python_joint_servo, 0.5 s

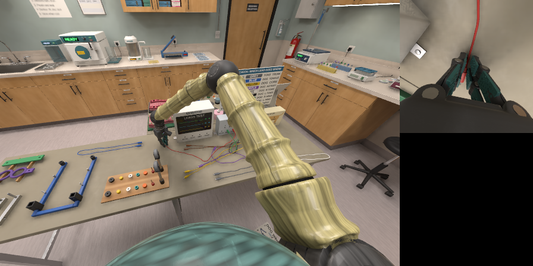R joints 108 4 38 78 -53 -48 20, 843 42 818, 2 1 -100, -51 86 0, 11. Torso joints 659. Base. Head -16 42. Camera 130 -23 1515, 72 -21 -67, -28 -96 0
arm.servo_j([1.891, 0.071, 0.666, 1.355, -0.930, -0.839, 0.356])
arm.gripper.move(0.011)
torso.move(0.659)
base.move(0.000, 0.000, 0.000)
head.move(-0.280, 0.732)

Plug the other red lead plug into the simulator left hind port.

arm.servo_j([1.966, 0.103, 0.686, 1.427, -0.927, -0.864, 0.383])
arm.gripper.move(0.000)
base.move(0.000, 0.000, -0.001)
head.move(-0.278, 0.731)
